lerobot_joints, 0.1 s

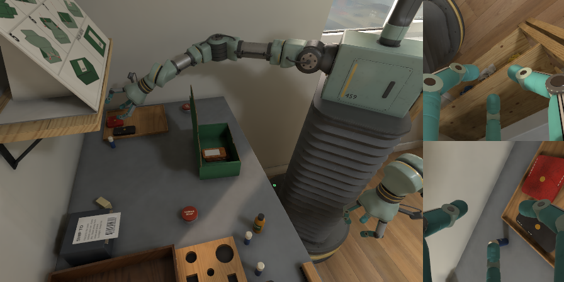R joints 2 87 -12 66 59 -46 -109, 417 -878 134, 44 -68 -59, -32 50 -81, 68, tips 0 -42 146, 36 21 147, -36 21 146. L joints 57 24 -61 111 117 -139 -20, 448 81 33, 5 -5 -100, 85 53 2, 39, tips 0 28 147, 24 -14 146, -24 -14 147. Torso joints 346. Base. Camera 977 -180 696, -67 -31 -67, -44 90 2
{"right_j1.pos": 2.0, "right_j2.pos": 87.1, "right_j3.pos": -12.3, "right_j4.pos": 66.5, "right_j5.pos": 58.7, "right_j6.pos": -45.9, "right_j7.pos": -109.1, "right_grip.pos": 48, "right_thumb_x.pos": 0.0, "right_thumb_y.pos": -42.3, "right_thumb_z.pos": 146.5, "right_index_x.pos": 36.1, "right_index_y.pos": 20.9, "right_index_z.pos": 146.6, "right_middle_x.pos": -36.4, "right_middle_y.pos": 21.0, "right_middle_z.pos": 146.5, "left_j1.pos": 57.3, "left_j2.pos": 23.9, "left_j3.pos": -61.2, "left_j4.pos": 111.5, "left_j5.pos": 116.8, "left_j6.pos": -139.4, "left_j7.pos": -20.0, "left_grip.pos": 28, "left_thumb_x.pos": 0.0, "left_thumb_y.pos": 27.7, "left_thumb_z.pos": 146.9, "left_index_x.pos": 24.1, "left_index_y.pos": -13.8, "left_index_z.pos": 146.3, "left_middle_x.pos": -23.7, "left_middle_y.pos": -14.0, "left_middle_z.pos": 146.7, "t1.pos": 346.3, "forward.pos": 0.0, "left.pos": 0.0, "turn_left.pos": 0.0}

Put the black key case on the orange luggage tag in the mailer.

{"right_j1.pos": 0.8, "right_j2.pos": 84.0, "right_j3.pos": -13.1, "right_j4.pos": 64.6, "right_j5.pos": 55.0, "right_j6.pos": -41.2, "right_j7.pos": -110.2, "right_grip.pos": 48, "right_thumb_x.pos": 0.0, "right_thumb_y.pos": -41.3, "right_thumb_z.pos": 146.5, "right_index_x.pos": 36.1, "right_index_y.pos": 20.7, "right_index_z.pos": 146.8, "right_middle_x.pos": -36.3, "right_middle_y.pos": 21.3, "right_middle_z.pos": 146.7, "left_j1.pos": 57.4, "left_j2.pos": 23.9, "left_j3.pos": -61.2, "left_j4.pos": 111.5, "left_j5.pos": 116.8, "left_j6.pos": -139.5, "left_j7.pos": -20.0, "left_grip.pos": 28, "left_thumb_x.pos": 0.0, "left_thumb_y.pos": 27.9, "left_thumb_z.pos": 147.0, "left_index_x.pos": 24.4, "left_index_y.pos": -14.4, "left_index_z.pos": 146.5, "left_middle_x.pos": -24.2, "left_middle_y.pos": -13.9, "left_middle_z.pos": 146.8, "t1.pos": 346.3, "forward.pos": -0.1, "left.pos": -0.1, "turn_left.pos": 0.0}
